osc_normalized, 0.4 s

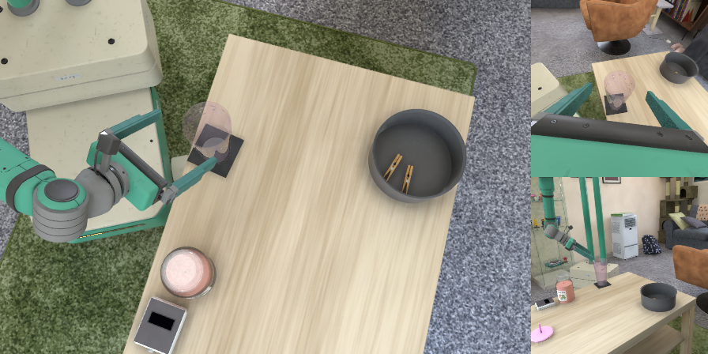R 90 288 686, -47 61 -63, 80 61 0, 128. Camera 404 383 1591, -23 4 -97, 20 98 0

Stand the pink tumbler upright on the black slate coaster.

done
